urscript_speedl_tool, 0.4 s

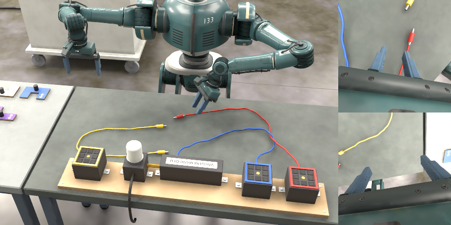R -349 930 1330, 0 100 0, -99 0 14, 110. L 96 1111 1311, -43 89 -15, -36 -1 93, 36. Base. Camera 1185, -1 65 76, 100 2 0

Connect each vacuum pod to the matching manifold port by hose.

speedl(in_tool([0.000, 0.000, 0.000, 0.00, 0.00, 0.00]), a=5) # right
rq_move(0) # right
speedl(in_tool([0.026, 0.097, 0.067, -0.04, 0.01, 0.09]), a=5) # left
rq_move(171) # left
set_base([0.000, 0.000, 0.000])
